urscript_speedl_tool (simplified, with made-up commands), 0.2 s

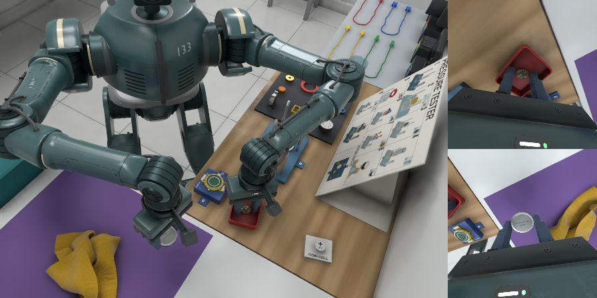R -62 714 333, 0 100 0, -63 0 -77, 46. L 119 787 443, 0 100 0, -97 0 -24, 32. Base. Camera 804, 6 78 62, 100 -8 0

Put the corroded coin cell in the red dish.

right: speedl(in_tool([0.000, 0.000, 0.000, 0.00, 0.00, 0.00]), a=5)
right: rq_move(169)
left: speedl(in_tool([0.002, -0.002, -0.067, 0.00, 0.00, 0.00]), a=5)
left: rq_move(167)
set_base([0.000, 0.000, 0.00])
